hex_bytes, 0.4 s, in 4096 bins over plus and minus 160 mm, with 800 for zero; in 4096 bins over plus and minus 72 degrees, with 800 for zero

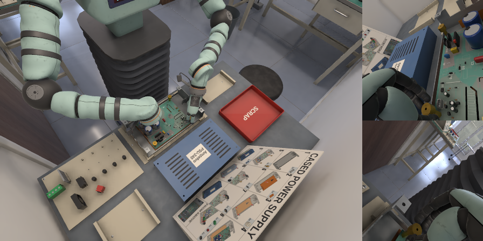R -136 682 370, 0 100 1, -65 0 76, 20, tips 13 23 105, 18 55 105, 3 55 105. L 91 683 389, -1 100 0, 9 0 100, 20, tips 13 -23 104, 17 -56 105, 3 -55 105. Base. Camera 731, 7 88 48, 100 -8 0

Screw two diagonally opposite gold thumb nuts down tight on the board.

8017F880B8017FD75EC1980080080080080080080D80A8007F97F98028067FD75AC05800800800800800800800800800800800800
